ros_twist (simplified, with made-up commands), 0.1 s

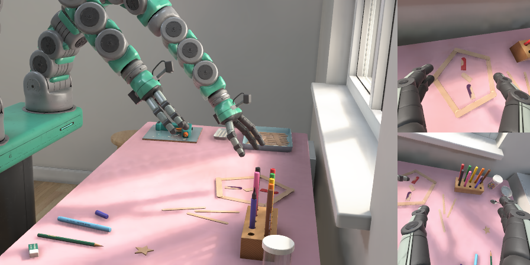R 662 -301 236, 71 -10 -69, 10 -96 25, 126, tips 0 -75 146, 12 74 147, -12 74 147. L 797 -35 117, 61 -21 -77, -24 -97 7, 113, tips 0 66 146, 12 -64 147, -12 -64 147. Camera 956 -1428 545, -21 94 -27, 97 22 3

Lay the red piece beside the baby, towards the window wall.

right_twist: {linear: {x: 0.000, y: -0.001, z: 0.000}, angular: {x: 0.00, y: 0.00, z: 0.00}}
right_gripper: {position: 0.126}
right_thumb: {thumb_x: 0.000, thumb_y: 0.000, thumb_z: 0.000}
right_index: {index_x: 0.000, index_y: 0.000, index_z: 0.000}
right_middle: {middle_x: 0.000, middle_y: 0.000, middle_z: 0.000}
left_twist: {linear: {x: -0.003, y: 0.000, z: 0.041}, angular: {x: -0.11, y: -0.19, z: -0.01}}
left_gripper: {position: 0.126}
left_thumb: {thumb_x: 0.000, thumb_y: 0.000, thumb_z: 0.000}
left_index: {index_x: 0.000, index_y: 0.000, index_z: 0.000}
left_middle: {middle_x: 0.000, middle_y: 0.000, middle_z: 0.000}
